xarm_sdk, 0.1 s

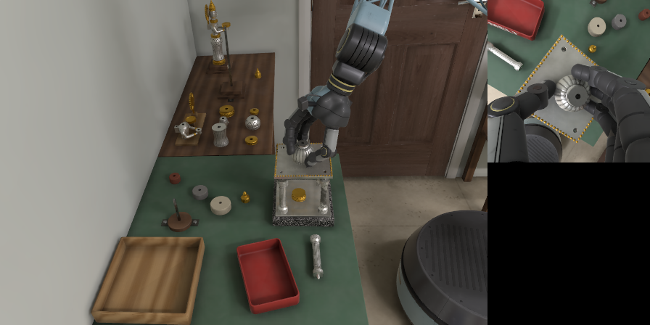R 655 384 195, 39 20 -90, 70 -70 15, 49, tips 0 -31 175, 30 12 173, 0 42 178, -30 34 178. Camera 512 1175 808, 28 -73 -62, -95 -30 -8
arm.set_servo_cartesian([655.1, 384.4, 194.9, 170.3, -24.4, 49.2])
arm.set_gripper_position(274)
arm.move_thumb(0.0, -30.6, 174.9)
arm.move_index(30.3, 11.9, 173.0)
arm.move_middle(0.0, 41.8, 178.0)
arm.move_ring(-30.3, 33.8, 178.3)

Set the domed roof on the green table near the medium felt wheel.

arm.set_servo_cartesian([655.1, 384.0, 222.7, 170.4, -24.5, 49.3])
arm.set_gripper_position(190)
arm.move_thumb(0.0, 0.8, 161.8)
arm.move_index(30.3, 11.4, 172.8)
arm.move_middle(0.0, 19.9, 173.8)
arm.move_ring(-30.3, 10.6, 172.0)
